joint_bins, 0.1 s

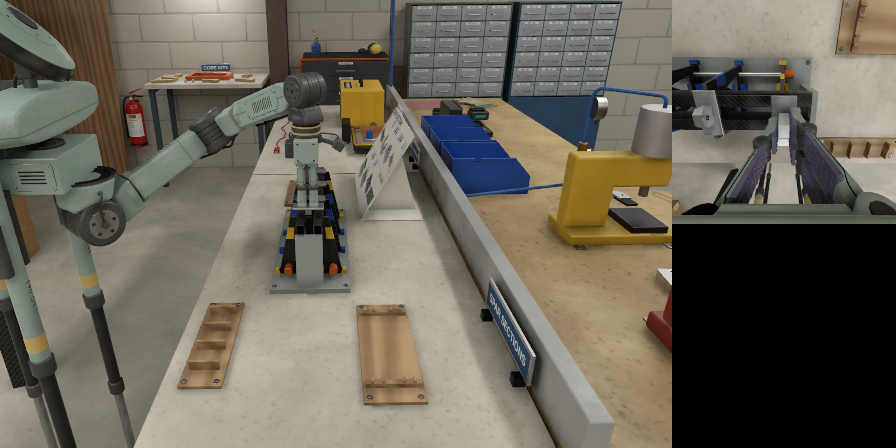R joints -47 113 70 85 67 110 -46, 727 -1 212, 0 0 -100, 0 -100 0, 11. Torso joints 610. Base. Camera 784 -1103 643, 1 91 -41, 100 -1 -1

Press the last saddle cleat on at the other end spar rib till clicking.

128 128 128 128 128 128 129 0 128 128 128 128
